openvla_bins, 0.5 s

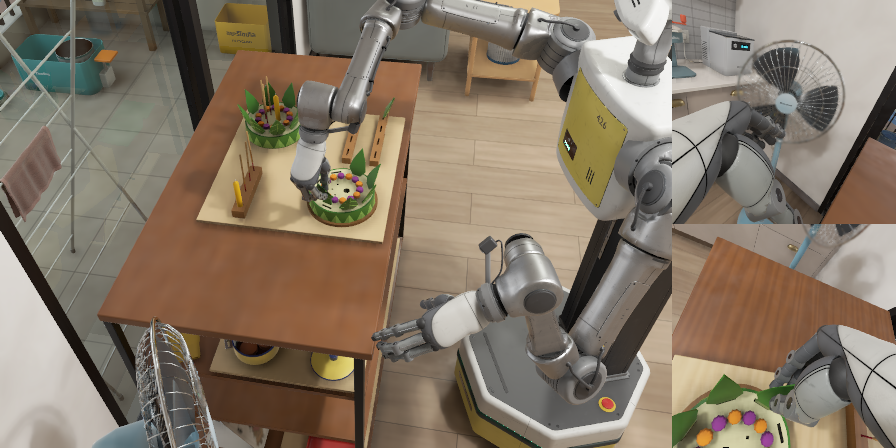R -32 -80 1498, 24 41 88, -50 83 -26, 3, tips 17 42 134, 26 60 136, 7 61 135, -10 43 70. L 118 167 1113, -56 15 81, 67 -49 56, 104, tips 9 10 133, 25 -112 135, 7 -113 135, -11 -113 131. Camera 1155, -3 -69 -73

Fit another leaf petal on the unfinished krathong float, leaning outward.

128 129 130 128 128 128 0 128 128 128 128 128 128 128 128 128 128 128 128 128 128 128 128 128 128 255 128 128 128 128 128 128 128 128 128 128 128 128
